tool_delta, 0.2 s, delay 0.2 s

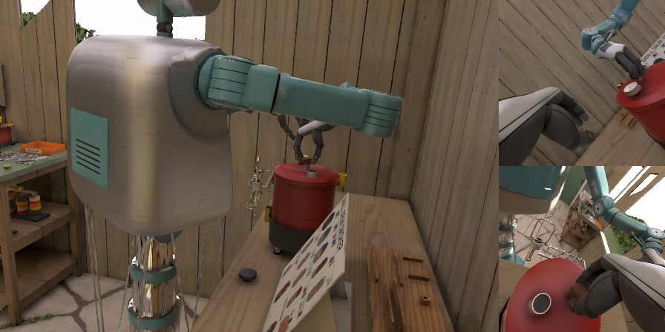R 195 300 1174, 1 100 0, -78 1 63, 27, tips 15 26 124, 21 68 125, 4 68 125. L 186 267 1391, 43 87 -25, -75 50 43, 21, tips 15 -29 125, 21 -64 125, 4 -65 125. Base. Camera 1401, 2 27 96, 100 -6 0

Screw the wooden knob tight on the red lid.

R500501501500500587484t502512498i499492498m500497500 L500500500500500500501t500500500i500500500 B500500500
